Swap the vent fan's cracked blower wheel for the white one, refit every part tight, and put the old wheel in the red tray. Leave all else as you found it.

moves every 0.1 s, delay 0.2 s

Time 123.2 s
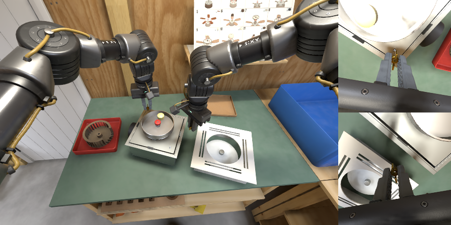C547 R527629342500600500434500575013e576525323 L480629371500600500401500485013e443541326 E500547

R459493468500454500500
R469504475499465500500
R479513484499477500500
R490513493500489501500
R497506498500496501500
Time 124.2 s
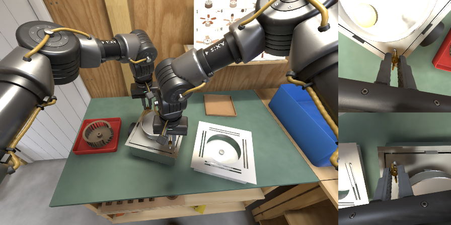C547 R506629326500600500400500505013e556521321 L480628371500600500401500485013e443541326 E500547

hold
hold
R501500500
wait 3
R500506501 L501507500
R500512501 L501513500
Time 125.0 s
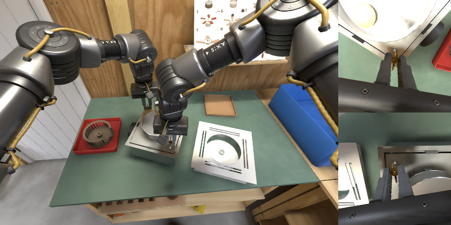C547 R507629326500600500400500505013e556521321 L480629371500600500401500485013e443541326 E500547

R499515501 L501516500
R499513501 L500514501
R500511500 L500511500
R500508499 L500508499
R500507499 L500507499
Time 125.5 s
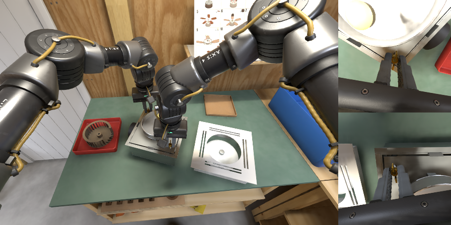C547 R506635326500600500400500505013e555525322 L480635372500600500401500485013e444545326 E500547

R500507500 L500507500
hold
L501502499
hold
hold
